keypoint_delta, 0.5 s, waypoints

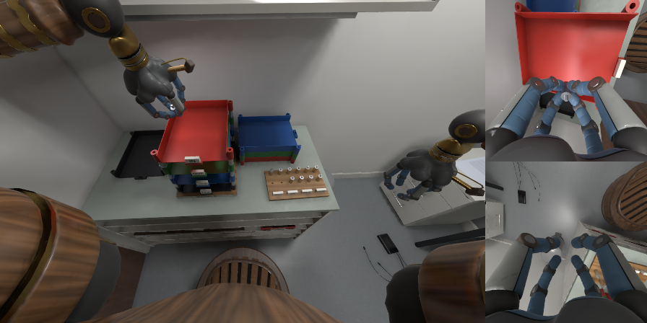R 596 551 276, 8 99 -10, -89 12 43, 38, tips 0 -29 179, 28 0 179, 0 29 179, -29 0 179. L -226 335 460, 9 95 30, 80 11 -59, 13, tips 0 16 178, 17 0 177, 0 -16 178, -16 0 177. Base. Head 5 54. Camera 763, 0 81 59, 100 0 0

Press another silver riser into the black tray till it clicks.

R500500500504499498496500502i500500500m500500500r500501500 L386537527494492524515494509t500481488i474501484m501527483r523501485 B500500500
